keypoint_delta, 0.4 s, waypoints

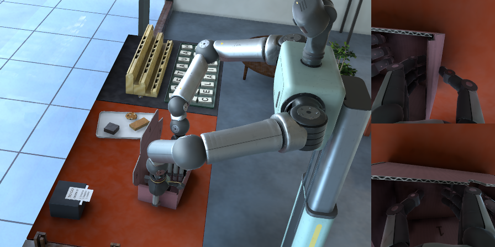R 59 1317 1372, -1 98 -19, -4 -19 -98, 35, tips 0 -28 146, 23 25 147, 0 25 146, -23 25 146. L 2 1312 1241, 7 97 24, -26 25 -93, 22, tips 0 19 143, 23 -20 146, 0 -20 146, -23 -20 146. Base. Camera 1344, 5 60 80, 100 -8 0

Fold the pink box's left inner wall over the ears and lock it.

R494426491501504516500495479t500490499i500511500m500511500r500511500 L500499500504496517495504485t500482493i500511497m500511496r500511497 B500500500
